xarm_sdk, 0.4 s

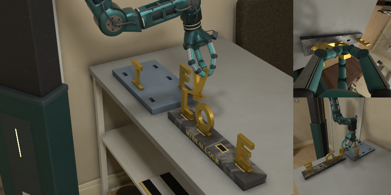R 353 -362 182, -35 -54 -76, -66 -44 61, 4, tips 0 -5 152, 5 3 152, -17 10 151. Base. Camera -932 -859 895, 75 42 -51, 49 -87 -1
arm.set_servo_cartesian([352.9, -361.8, 181.5, 141.3, -11.6, -47.2])
arm.set_gripper_position(22)
arm.move_thumb(0.0, -5.0, 152.2)
arm.move_index(5.4, 3.1, 152.2)
arm.move_middle(-16.9, 9.8, 151.0)
base.move(0.0, 0.0, 0.0)

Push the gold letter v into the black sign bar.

arm.set_servo_cartesian([292.7, -460.4, 169.7, 141.9, -9.3, -48.5])
arm.set_gripper_position(244)
arm.move_thumb(0.0, 27.8, 126.4)
arm.move_index(-32.8, -19.4, 111.7)
arm.move_middle(19.7, -11.0, 120.4)
